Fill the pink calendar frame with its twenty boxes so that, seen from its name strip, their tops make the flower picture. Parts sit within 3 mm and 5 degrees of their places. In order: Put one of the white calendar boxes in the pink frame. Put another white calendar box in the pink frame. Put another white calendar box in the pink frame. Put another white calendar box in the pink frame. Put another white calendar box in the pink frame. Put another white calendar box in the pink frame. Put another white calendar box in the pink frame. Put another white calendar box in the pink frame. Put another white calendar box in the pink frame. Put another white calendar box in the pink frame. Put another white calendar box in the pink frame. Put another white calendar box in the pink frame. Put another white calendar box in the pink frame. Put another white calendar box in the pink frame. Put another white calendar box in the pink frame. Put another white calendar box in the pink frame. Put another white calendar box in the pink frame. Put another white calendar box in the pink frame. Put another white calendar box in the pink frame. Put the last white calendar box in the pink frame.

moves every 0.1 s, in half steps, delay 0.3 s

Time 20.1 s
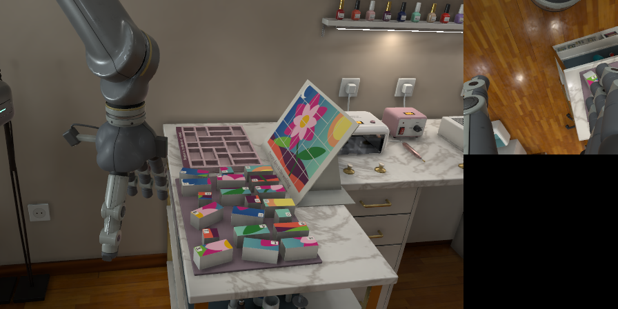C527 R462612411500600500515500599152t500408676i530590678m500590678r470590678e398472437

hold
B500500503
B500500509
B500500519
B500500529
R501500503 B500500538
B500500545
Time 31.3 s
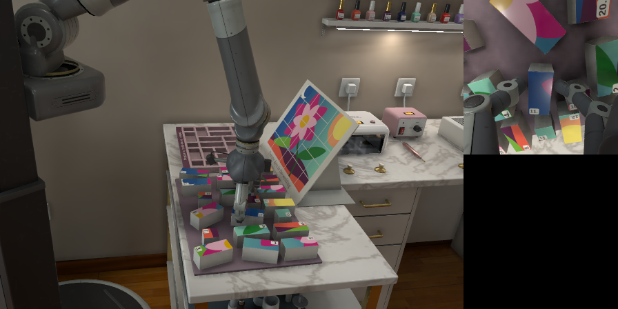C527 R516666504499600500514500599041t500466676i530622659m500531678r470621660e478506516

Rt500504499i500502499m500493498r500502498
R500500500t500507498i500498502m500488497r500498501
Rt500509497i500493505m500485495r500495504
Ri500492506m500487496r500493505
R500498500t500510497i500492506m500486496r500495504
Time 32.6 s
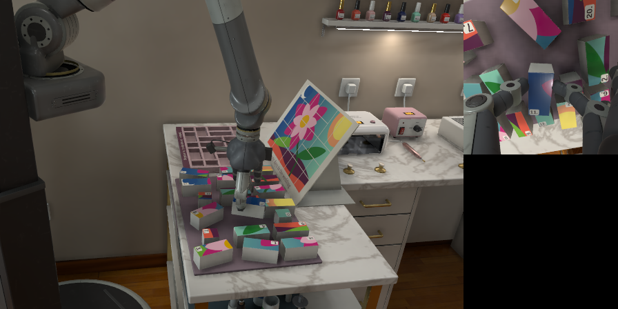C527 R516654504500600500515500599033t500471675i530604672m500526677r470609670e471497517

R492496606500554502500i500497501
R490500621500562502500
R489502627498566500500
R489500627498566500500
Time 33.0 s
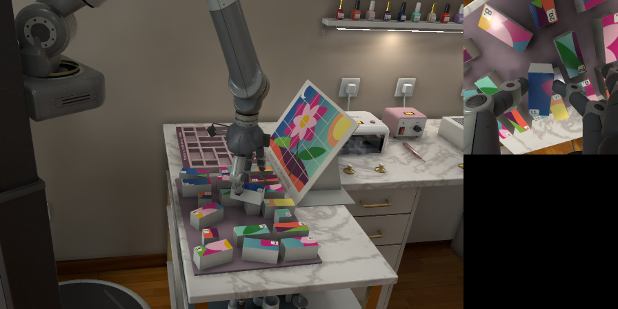C527 R515650518500600500540500592033t500471675i530597675m500526677r470608670e468495533

R489500629500566500500
R489500627502566500500
R489500627502566500500
R489502627500566500500
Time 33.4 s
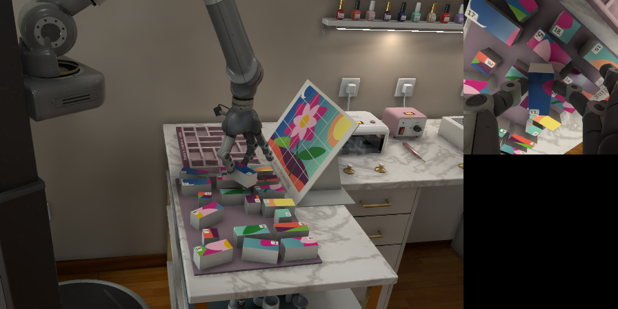C527 R513651546500600499579501561033t500471675i530595676m500526677r470608670e461498558

R491502627500566500500e438540600
R489500629502566500500
R489500629502566500500
R489500627500568500500
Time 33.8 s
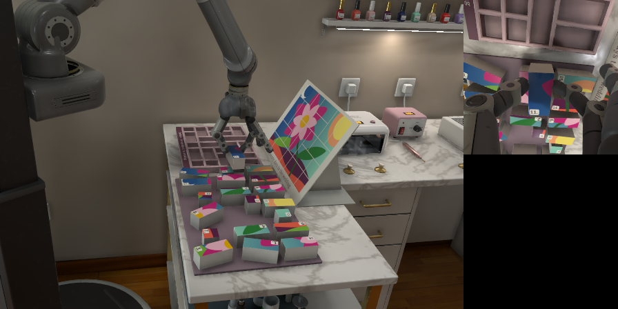C527 R510651574500600500599500513032t500471675i530595676m500526677r470608670e448505580

R489502627500566500500
R489502627502566500500
R489500625502566500500
R489500627502568500500
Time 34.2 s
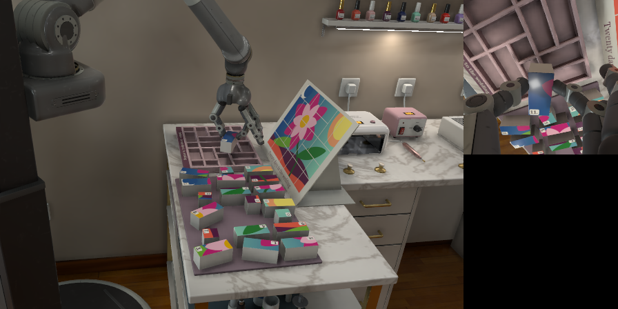C527 R508651603499600499593500462032t500471675i530595676m500526677r470608670e435516597

R489502627500568500500
R489502625500564500500
R490504611502556498500e483572523
R491508588502548498500
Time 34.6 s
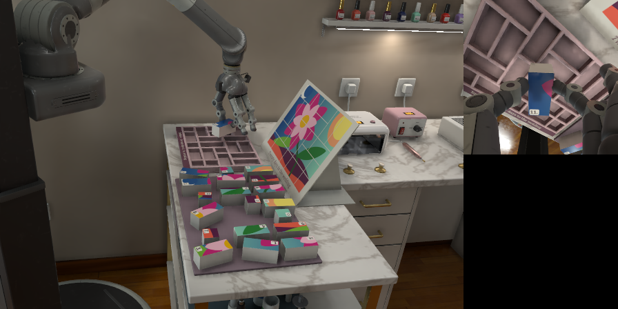C527 R505651634499600499556500417032t500471675i530595676m500526677r470608670e426531607

R495514559502534500500
R499518536504520497500
R498520514505508491500
R494518503506502483500
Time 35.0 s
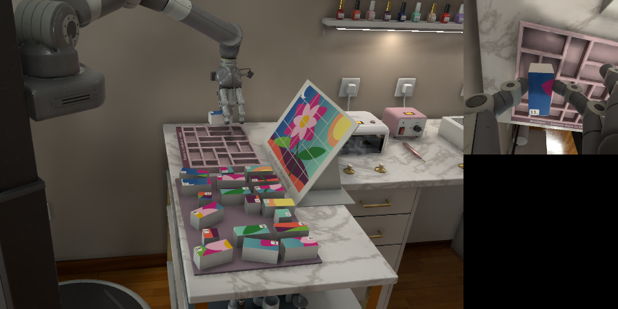C527 R503652653500600499525499403032t500471675i530595676m500526677r470608670e424545610

R496510499504500485500
R500502498
hold
hold
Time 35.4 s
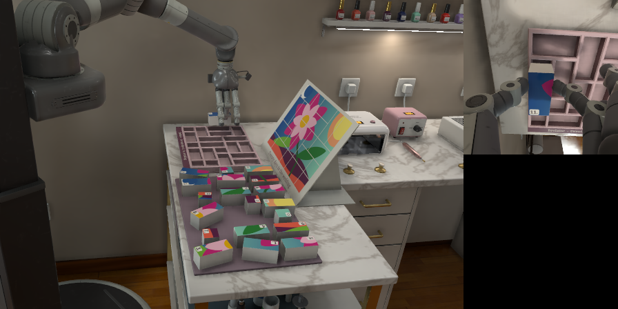C527 R502657657507600501519500402032t500471675i530595676m500526677r470608670e418547612

hold
hold
hold
R500508498498500502500
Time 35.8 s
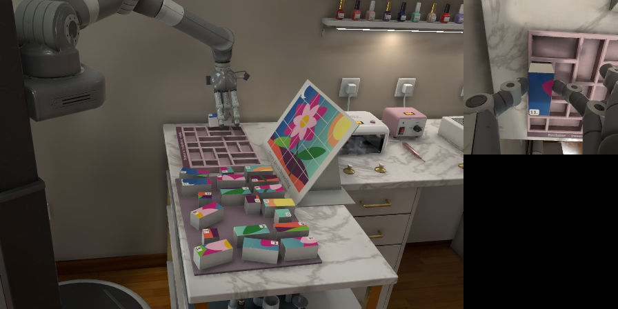C527 R502657657509600501519500402032t500471675i530595676m500526677r470608670e418547612

R500514498499500504500
R500518498
R500518498
R498516498
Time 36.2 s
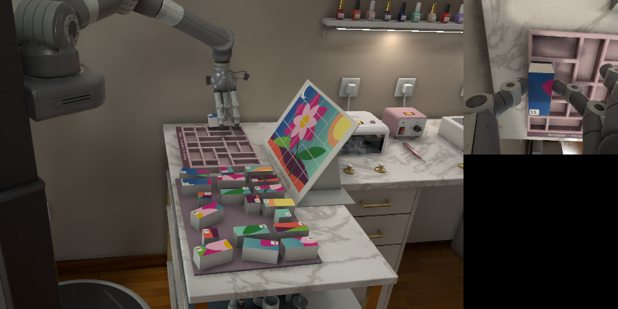C527 R502658656508600501519499402032t500471675i530595676m500526677r470608670e419548612

R498514498500500502500
R502518502498500510500
R507520503496500517500
R508518499498500512500
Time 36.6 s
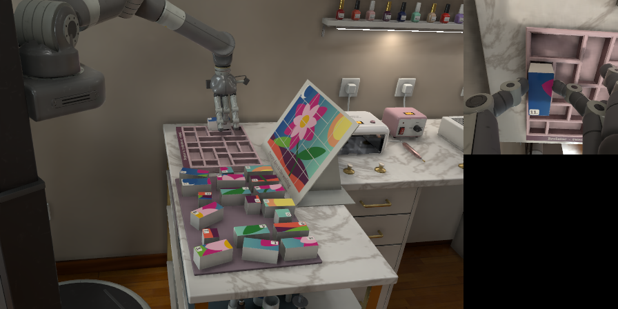C527 R502662656506600501519499402032t500471675i530595676m500526677r470608670e420550611

R504512499t500507498m500489497
Rt500502499m500496499
Rt500499500m500501500
Rt500498500m500502500
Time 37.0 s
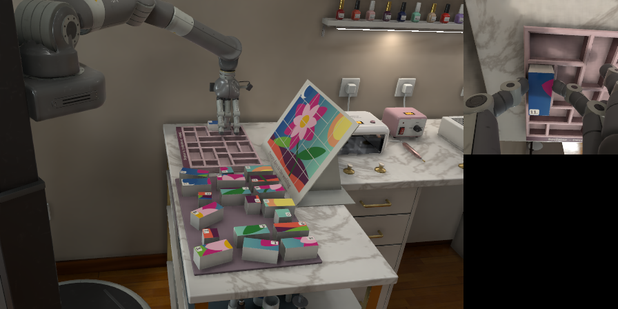C527 R503666656498600499519499402032t500471675i530595676m500527677r470608670e429555609

Rt500497500m500503500
hold
hold
Ri500512494m500502500r500507495
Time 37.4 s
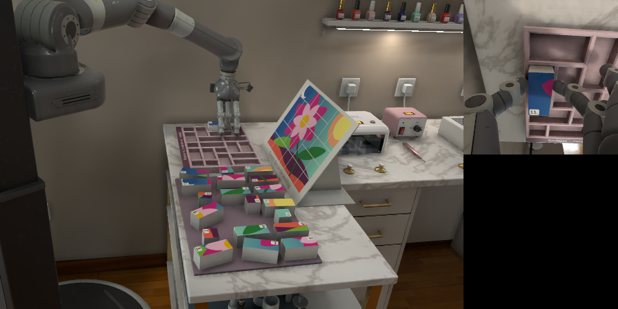C527 R503666656498600499519499402037t500469675i530595676m500529678r470608670e429555609

Rt500499500i500520489r500509494
Ri500520488r500508494
Ri500516489r500507494
Ri500512491
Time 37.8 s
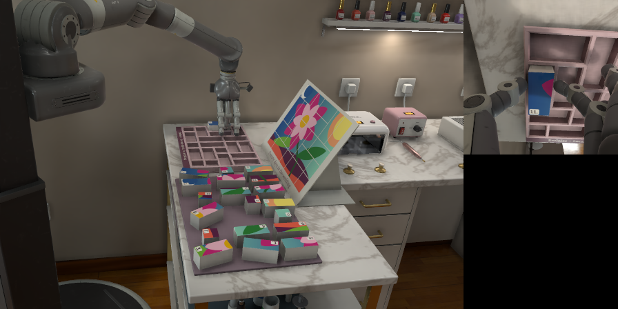C527 R503666656498600499519499402041t500467675i530604672m500531678r470613667e429555609

Ri500509493r500506495
R500496500
R500476498i500502498r500506495
R499456496r500505496
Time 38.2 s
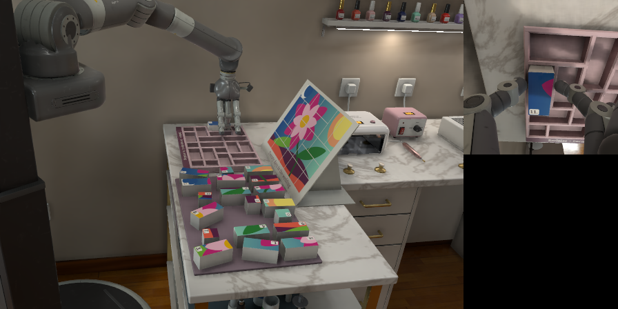C527 R503666656498600499519499402042t500466675i530623659m500532678r470615665e429555609

R500448488502500500500r500505496
R502452471i500502498r500505496
R506466445i500503497r500505495e484458502
R508482420
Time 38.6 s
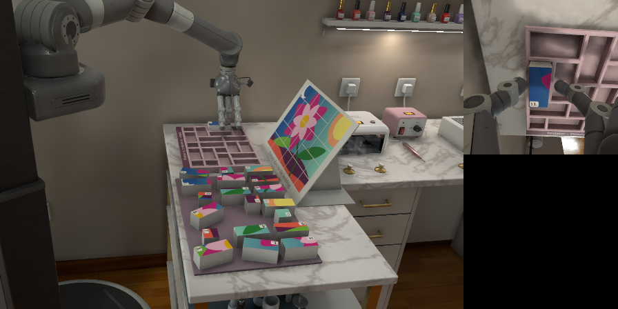C527 R503658655499600500519500402042t500466675i530622659m500532678r470620661e426549609

R510494393
R510500377
R510500369i500504496
R510498369
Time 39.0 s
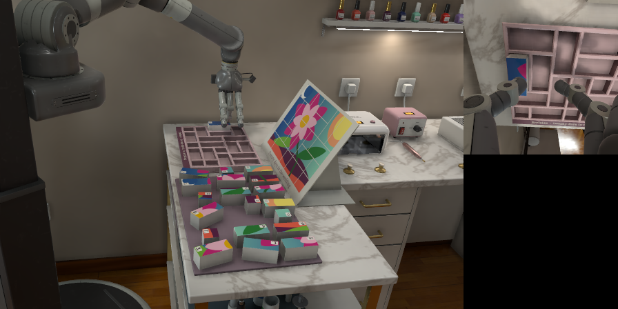C527 R505653638499600500519501402042t500466675i530622659m500532678r470624657e423538609

R510500369498502500500
R510500369e525468480
R510500369498500498500
R511498371
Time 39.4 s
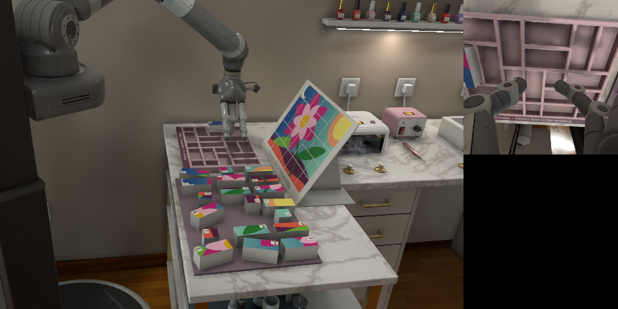C527 R507654606499600501519501402042t500466675i530622659m500532678r470625657e427527605

R510500369
R510500369
R510500369
R510500369
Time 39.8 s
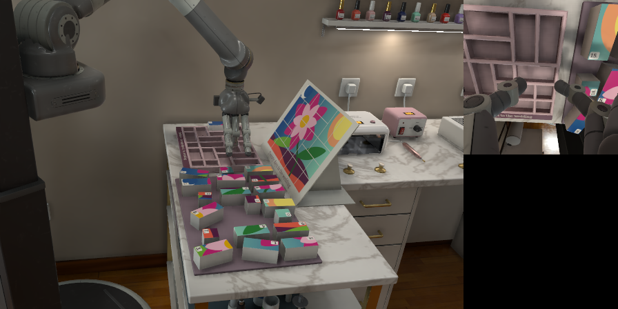C527 R509653580500600500519501402042t500466675i530622659m500532678r470625657e437520598

R510498369e558490453
R511500371
R509504387498502498500
R508508408
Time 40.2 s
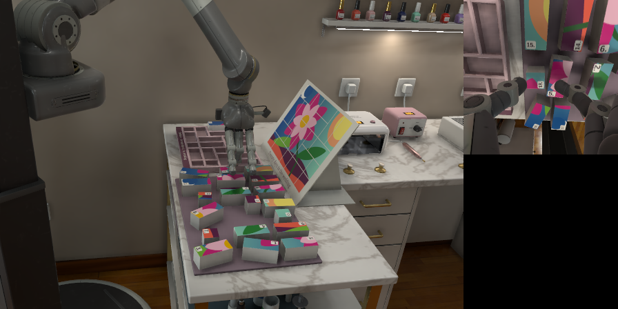C527 R511653551499600500519501402042t500466675i530622659m500532678r470625657e450516587

R505516437
R502522461
R500514484
R499504496500500500500
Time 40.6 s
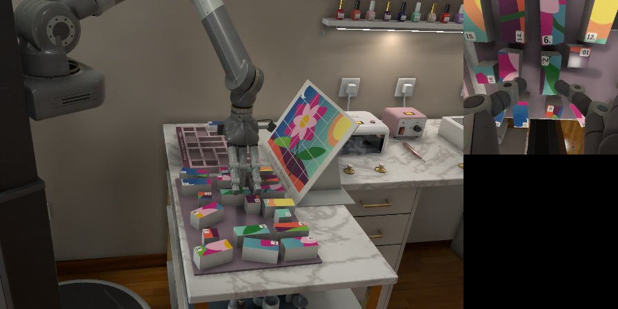C527 R513655531500600500519500402042t500466675i530622659m500532678r470625656e461516577

hold
hold
R496520501
R494540501
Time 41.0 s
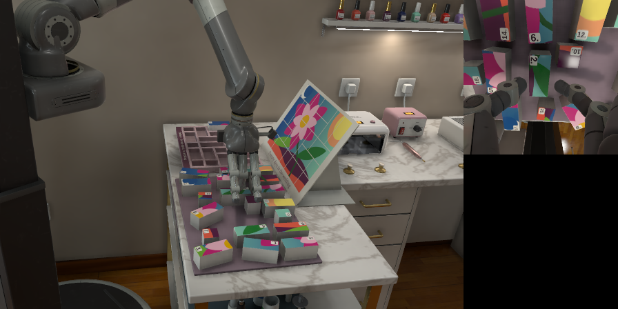C527 R513657529500600500519500402042t500466675i530622659m500532678r470625656e463518576

R496540501
R498530500
R500518500
R500510500t500503500i500502498m500496500
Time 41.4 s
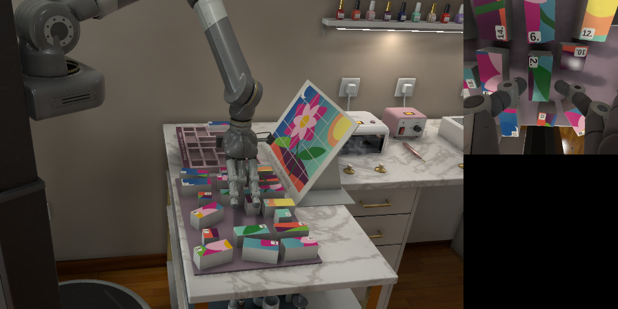C527 R512664529499600500519500402042t500466675i530622659m500532678r470625656e465522576

R500504500t500504500
Rm500496500
Rt500500501i500503497m500499500
Rt500502500i500502498m500495499r500498502
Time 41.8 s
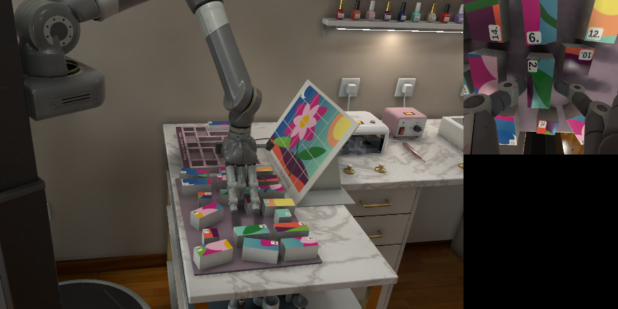C527 R512667529500600500519500402037t500468675i530621660m500529678r470625656e466524575

Rt500506498i500499501m500489497r500494505
Rt500509497i500495504m500486496r500493506
Ri500493506m500488496r500492506
R500498500t500510498i500492506m500486496r500492506
R500482500i500493505r500492506
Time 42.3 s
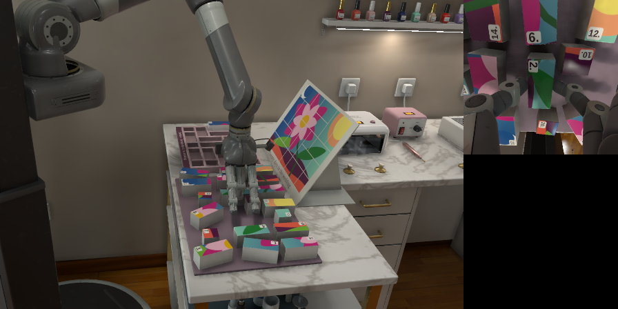C527 R512667529500600500519500402034t500469676i530619662m500526677r470622659e466524575

R500462500t500509498i500495503r500492505
R500446500r500492505
R500442502500498500500i500501499r500492505e473462506
R496452511500492500500r500492505
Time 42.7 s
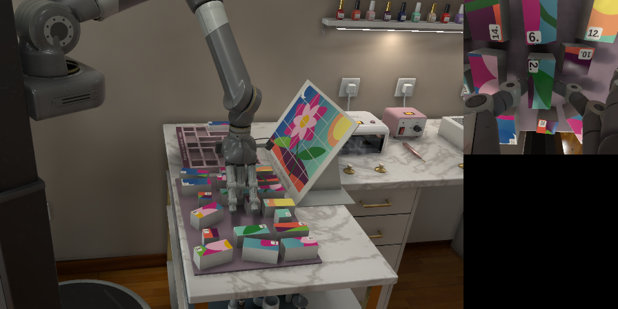C527 R512664529500600500519500402033t500470676i530608670m500526677r470612666e464521575

R491468524500484500500r500492504
R487482547500470500500r500491504
R480492568498458502500
R473498589498444502500
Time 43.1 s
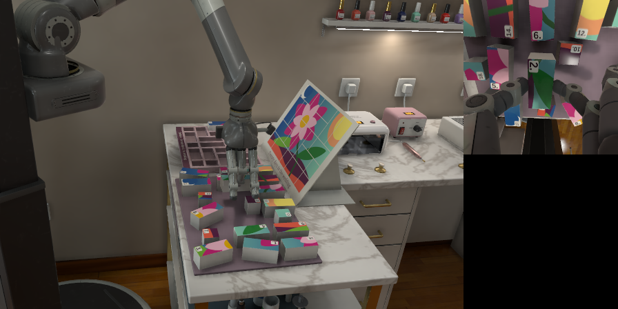C527 R512653530501600500523500403033t500470676i530603673m500526678r470603672e459513577

R469500604500434500500
R468500608500432500500
R466500608500432500500
R466502610500432502500e456490527
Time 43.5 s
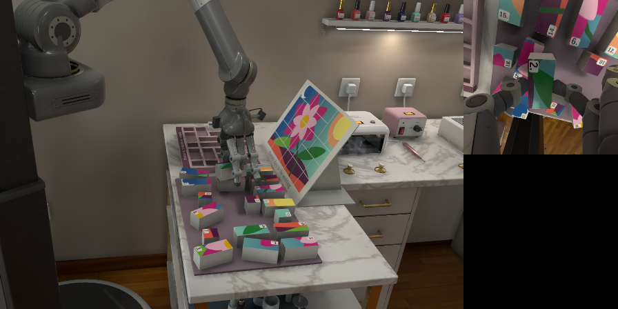C527 R507651547500600500556500417033t500470676i530603673m500526678r470596675e449507581

R468502610500432502500e458494527
R466502610502430500500e461494522
R467502604502432500500e464496518
R471504591500442500500e472502516
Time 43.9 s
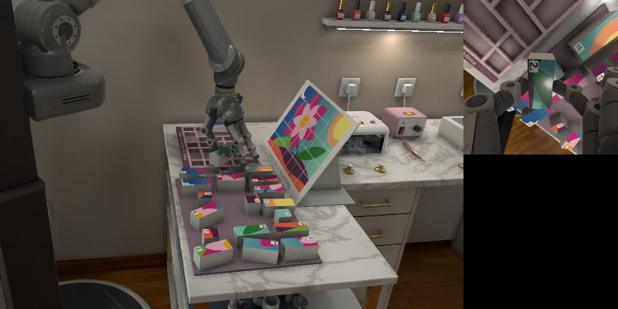C527 R499652571500600500591500458033t500470676i530603673m500526678r470596675e439505587

R477508576500452500500
R484514553500466500500
R490520530502480502500
R498530510512492502500
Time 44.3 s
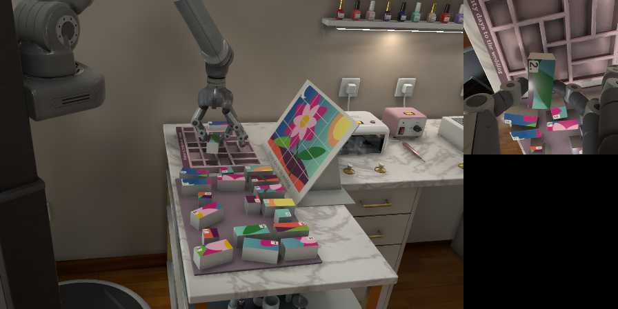C527 R493652593500600500600500505032t500470676i530603673m500526678r470596675e433505591

R502534498519498503500
R503520493512502502500
R502504498
hold
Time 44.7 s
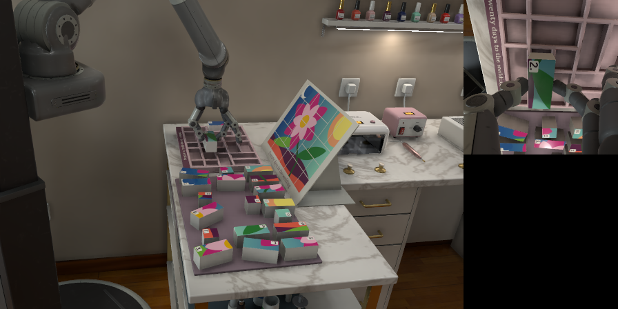C527 R491658599499600505598500519032t500470676i530603673m500526678r470596675e440507588

R500500498502500500500
hold
hold
hold
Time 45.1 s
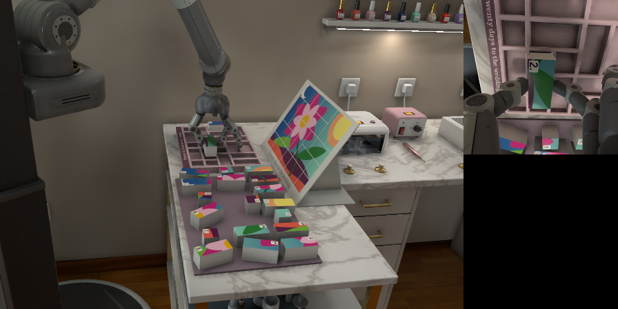C527 R491660599498600508598500519032t500470676i530603673m500526678r470596675e442506587

R498508500
R498516500
R498518498
R499514496
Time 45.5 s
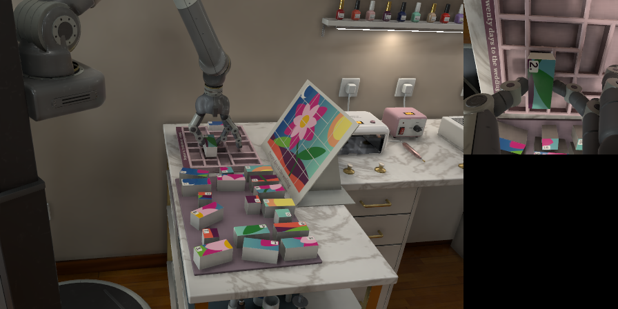C527 R491660599498600509598500519032t500470676i530603673m500526678r470596675e442506586

R498514500491502497500
R499516508483500496500
R497516509487500496500
R498512502496500499500t500507498i500504498m500489497r500499501
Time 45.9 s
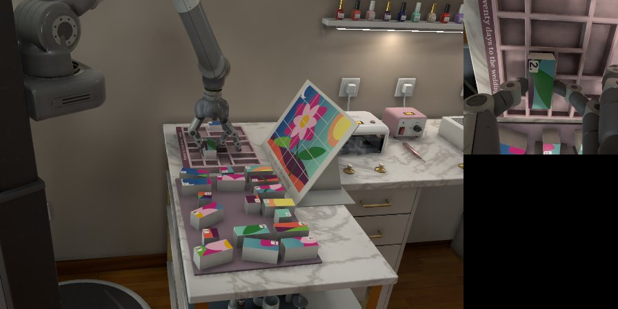C527 R491664598498600508598500518032t500470676i530603673m500526678r470596675e442510589

Rt500502499i500501499m500496499
R502502500t500499500i500501500m500501500r500501500
Rt500498500i500499501m500502500r500500499
R500500500t500497500i500496503m500503500
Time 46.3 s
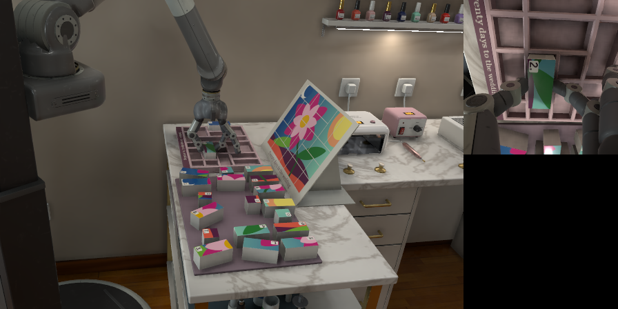C527 R491667599500600501598500518033t500470676i530604673m500526678r470595676e438514594

hold
Rt500498500i500502499m500502500r500504498
Ri500509494m500502500r500509496
Ri500513492r500519490
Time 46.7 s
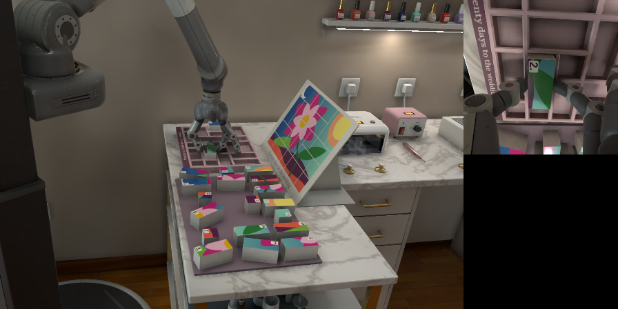C527 R491667599500600501598500518038t500468676i530603674m500529678r470595675e439514594

Ri500517488r500517490
Ri500511492m500501500r500518488
Ri500507495r500513491
Ri500506494r500509493
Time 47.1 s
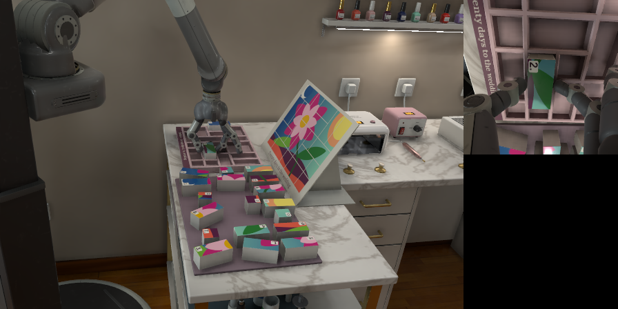C527 R491667599500600501598500518041t500466676i530608670m500531678r470608669e439514594

R500496500i500507494
R500474500i500505496r500501499
R500450498r500505496
R504444487i500504496r500505496
